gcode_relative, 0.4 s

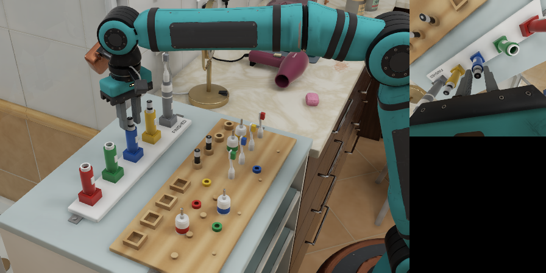R 690 382 110, 0 0 -100, 13 99 0, 26. Camera -32 1012 735, 51 -64 -58, -78 -63 1

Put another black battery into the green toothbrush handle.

G91 G1 X-2.7 Y-2.7 Z27.6
